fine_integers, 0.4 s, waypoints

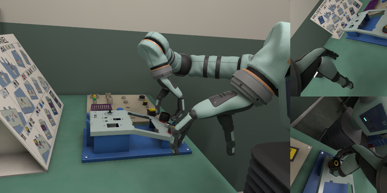R 501 -147 55, 24 3 -97, -92 31 -22, 35, tips 13 16 104, 21 63 105, 6 63 105. L 503 133 103, 0 0 -100, -99 15 0, 81, tips 13 10 103, 17 -88 105, 3 -88 105. Base. Camera 661 447 294, -15 -94 -29, -99 13 7
50138,-14663,5515,-17161,23591,-1722,3503,1273,1562,10443,2052,6317,10479,556,6332,10515,50347,13332,10330,20485,-23810,88,8060,1278,962,10321,1722,-8810,10456,323,-8821,10505,0,0,0

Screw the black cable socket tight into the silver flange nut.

50093,-14776,5533,-17206,23540,-1817,2465,1273,2362,10443,1952,5617,10479,556,5532,10516,50333,13252,10350,20487,-23813,86,8060,1263,1041,10310,1727,-8807,10465,329,-8834,10494,1,1,2
